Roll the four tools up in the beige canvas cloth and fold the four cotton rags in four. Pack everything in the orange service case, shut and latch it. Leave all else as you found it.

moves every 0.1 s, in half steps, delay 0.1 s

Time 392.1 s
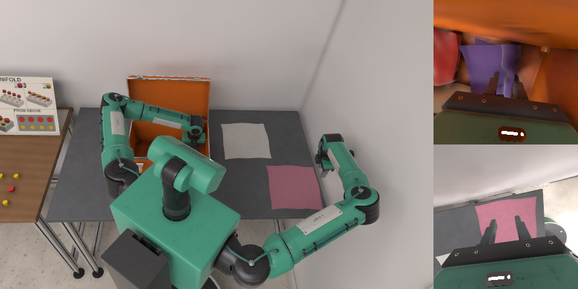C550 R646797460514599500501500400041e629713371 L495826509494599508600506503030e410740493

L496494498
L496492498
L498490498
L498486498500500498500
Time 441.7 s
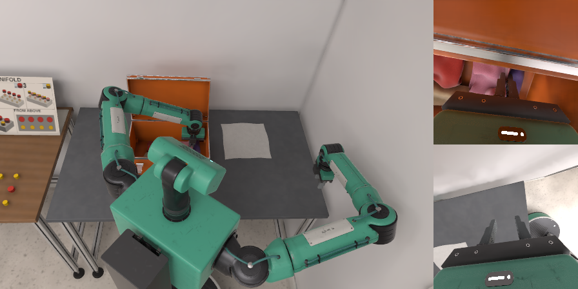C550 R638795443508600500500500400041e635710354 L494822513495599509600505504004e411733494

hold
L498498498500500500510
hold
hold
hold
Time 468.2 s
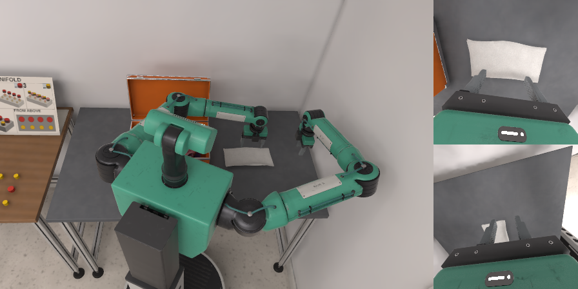C550 R622790485500600500500500400042e636713395 L569807504499600501600501500087e476742501

L500498502498494498500
L496498500
hold
hold
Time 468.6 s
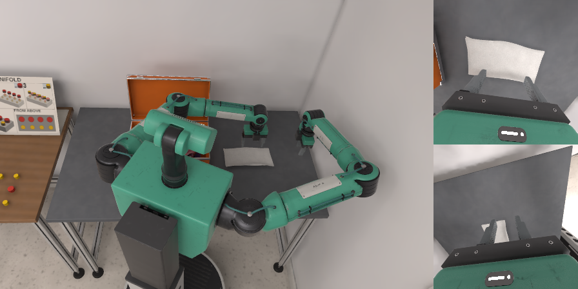C550 R622790485500600500500500400042e636713395 L570807505500600500600500505087e476742501

L498506498
L496516500
L494532502
L494546504500498500500
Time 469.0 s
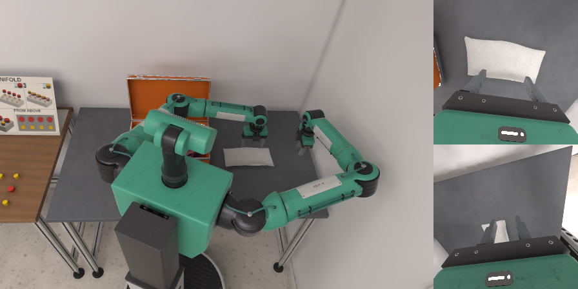C550 R622790485500600500500500400042e636713395 L570809505500600500600500505087e476743501

L496558506
L494562506500498500500
L494558504
L496548502502498498500e508526488
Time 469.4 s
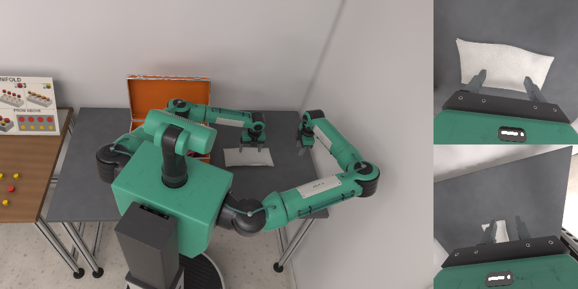C550 R622790485500600500500500400042e636713395 L569821507500600499600501506087e477751499

L496534502e508518490
L496522500e508512492
L496516498500500500500
L498512498
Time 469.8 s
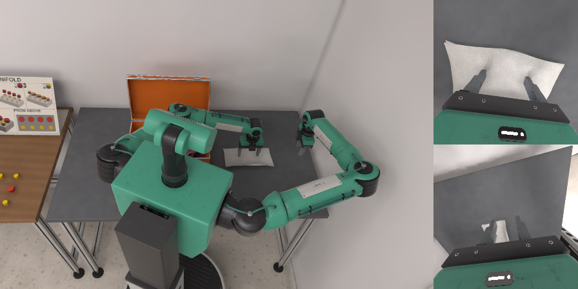C550 R622790485500600500500500400042e636712395 L569830507500600500600500507087e477755497

L498506500
L496508498
hold
hold
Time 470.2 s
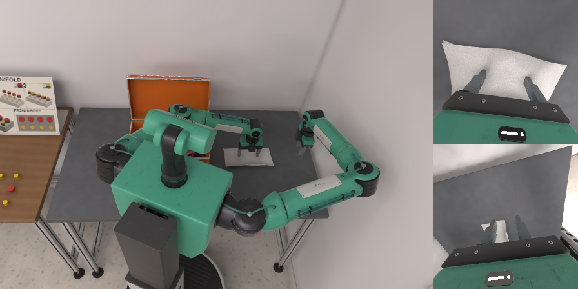C550 R622790485500600500500500400042e636712395 L569831507500600500600500507087e478755497

L498508498500500500492
L498506500
L496506500498500500490
hold
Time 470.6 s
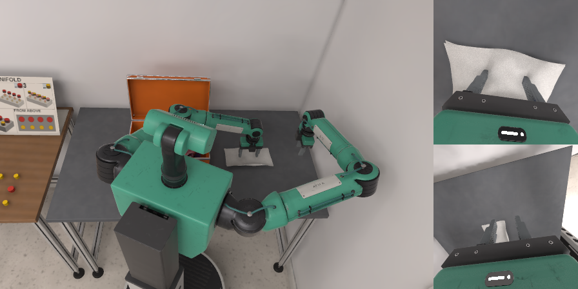C550 R622790485500600500500500400042e636712395 L569831507500600500600500507071e478755497

hold
hold
L496506498500500500493
hold
hold
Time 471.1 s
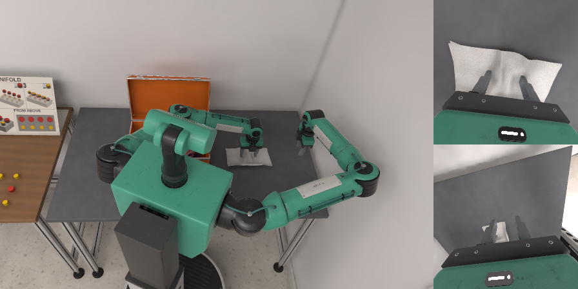C550 R622790485500600500500500400042e636712395 L569831507500600500600500507064e478755497

hold
L496506498500500500491
hold
hold
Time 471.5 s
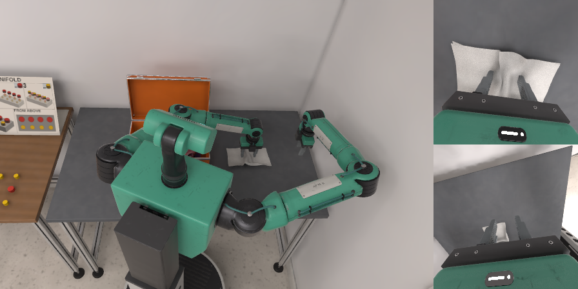C550 R622790485500600500500500400042e636712395 L569831507500600500600500507056e478755497

hold
L496506498500500500492
hold
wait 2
L496506498500500500493
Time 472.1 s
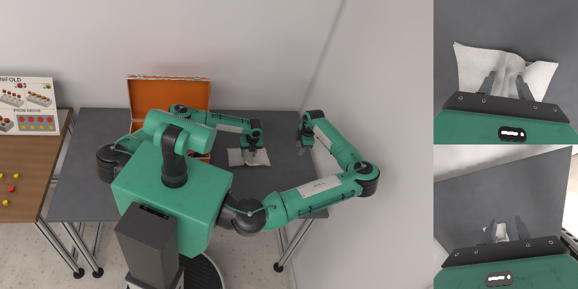C550 R622790485500600500500500400042e636712395 L569831507500600500600500507048e478755497

hold
hold
hold
L496506498498500500490
L496506498498500500490
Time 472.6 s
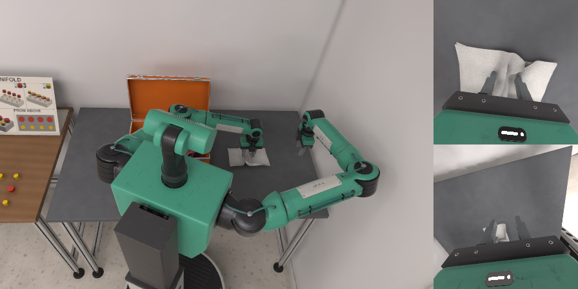C550 R622790485500600500500500400042e636712395 L569831507500600501600500507042e478755497

hold
hold
L496506498500500500493
hold
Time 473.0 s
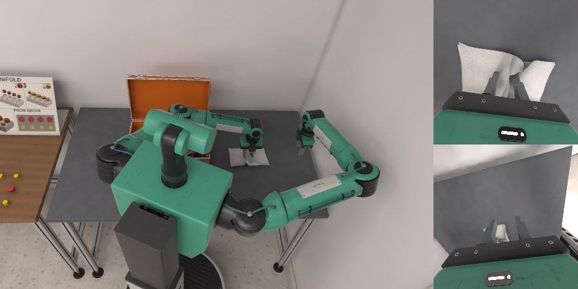C550 R622790485500600500500500400042e636712395 L569831507500600500600500507027e478755497

hold
hold
L496506498500500500490
L496506498500500500490
hold
